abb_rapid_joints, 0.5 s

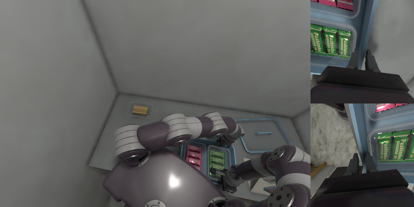R joints 10 19 88 76 -47 9 104, 234 -247 74, -17 -8 -98, 91 38 -19, 22. L joints -41 82 12 44 -1 42 -26, 460 -153 73, 2 0 -100, 92 38 2, 23. Torso joints 822. Base. Camera -1 40 936, 45 33 -83, 58 -81 0
T_ROB_R: MoveAbsJ [10.5,19.3,87.5,76.1,-46.9,8.8,103.8], vmax, fine, tool0;
T_ROB_R: g_MoveTo 22.2;
T_ROB_L: MoveAbsJ [-40.9,81.5,12.4,43.5,-1.3,41.8,-25.9], vmax, fine, tool0;
T_ROB_L: g_MoveTo 22.6;
Set_torso [821.7];
Set_base [0.0,0.0,0.0];

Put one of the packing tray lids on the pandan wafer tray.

T_ROB_R: MoveAbsJ [10.3,15.8,84.9,81.4,-45.7,8.1,102.7], vmax, fine, tool0;
T_ROB_R: g_MoveTo 23.9;
T_ROB_L: MoveAbsJ [-41.0,78.4,13.4,46.1,-0.2,41.7,-26.5], vmax, fine, tool0;
T_ROB_L: g_MoveTo 24.4;
